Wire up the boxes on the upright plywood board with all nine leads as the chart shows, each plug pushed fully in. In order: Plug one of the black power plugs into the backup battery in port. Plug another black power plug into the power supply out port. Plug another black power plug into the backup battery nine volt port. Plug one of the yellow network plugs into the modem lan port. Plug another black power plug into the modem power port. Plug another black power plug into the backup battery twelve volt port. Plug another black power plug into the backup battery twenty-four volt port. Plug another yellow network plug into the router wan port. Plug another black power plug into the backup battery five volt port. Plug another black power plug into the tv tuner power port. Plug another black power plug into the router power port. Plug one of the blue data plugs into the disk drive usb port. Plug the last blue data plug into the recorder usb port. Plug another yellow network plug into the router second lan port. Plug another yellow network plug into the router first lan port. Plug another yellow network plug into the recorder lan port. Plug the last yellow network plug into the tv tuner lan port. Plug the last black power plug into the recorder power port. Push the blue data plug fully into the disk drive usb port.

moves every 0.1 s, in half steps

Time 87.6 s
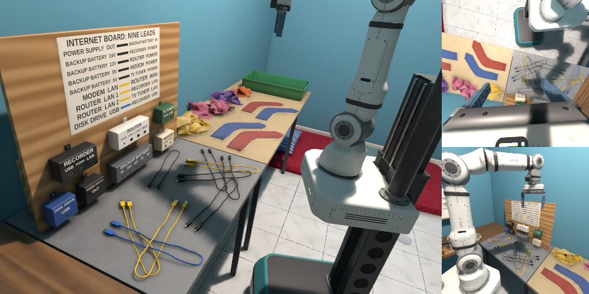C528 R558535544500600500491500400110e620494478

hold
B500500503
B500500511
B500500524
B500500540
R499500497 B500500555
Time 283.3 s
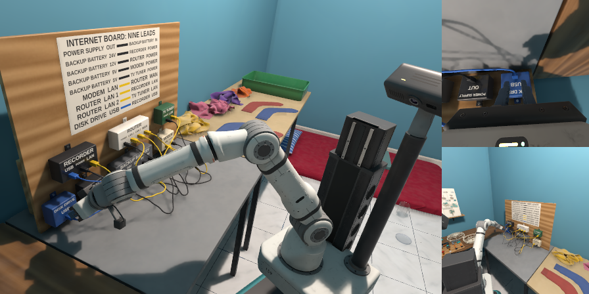C528 R409657417432568529460500408024e534590423

hold
hold
hold
R510494494500500500521
R523484483
R541468470
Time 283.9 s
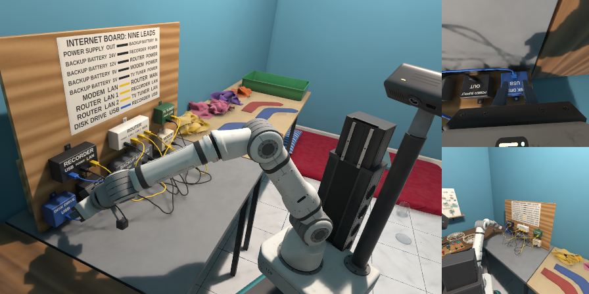C528 R413655414432567529460500408035e536588423

R555458461499500497500
R564442457497500494500
R567430459496500491500
R568422462495500488500
R568416466495500488500
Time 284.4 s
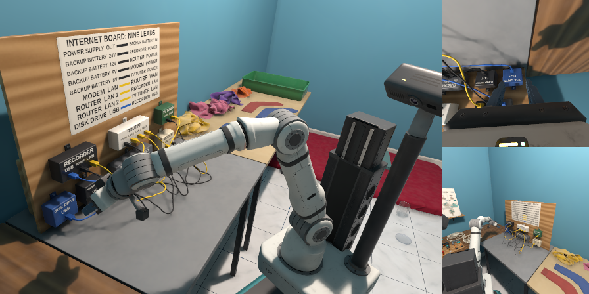C528 R430637404437573527461500408045e550580422

R565414476494500486500
R562414486494500486500
R553420499493500487500
R546426507495500488500
R534444509496502491500
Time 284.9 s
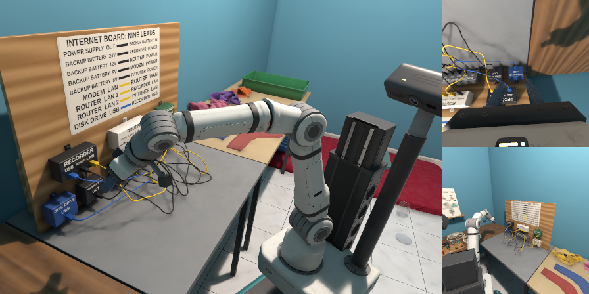C528 R445616402445580523461500408045e561575425

R521464507498502495500
R509482505500500496500
R504492502
hold
hold
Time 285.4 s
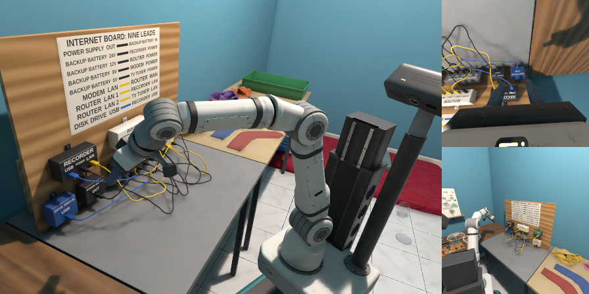C528 R447613403447582523461500408045e563574426

hold
hold
hold
hold
hold
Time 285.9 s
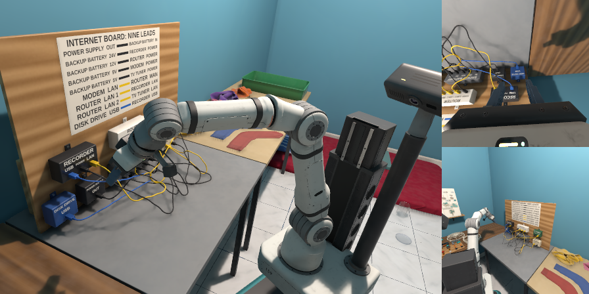C528 R447613403447582523461500408045e563574426

hold
R500500500
done
